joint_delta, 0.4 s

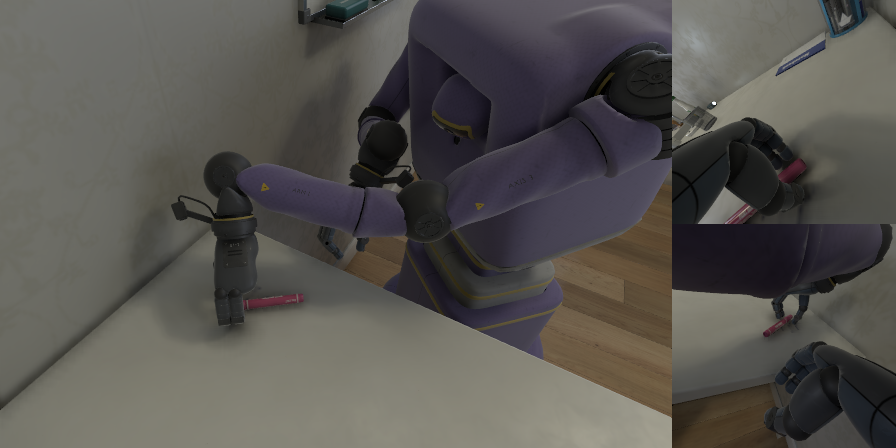R joints 42 -1 -62 106 3 -86 73, 446 116 765, -5 39 -92, 100 5 -4, 29, tips 17 18 106, 26 62 106, 7 62 106. L joints 65 -7 -23 50 -22 -110 98, 660 191 766, 1 -1 -100, -8 -100 1, 30, tips 17 -18 106, 26 -63 107, 7 -63 107. Torso joints 225. Camera 631 592 1295, -23 -70 -68, -96 28 4

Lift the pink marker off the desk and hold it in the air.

R500500500499501501500501t500500500i500500500m500500500 L497501498496503507503501t500500500i500501500m500501500
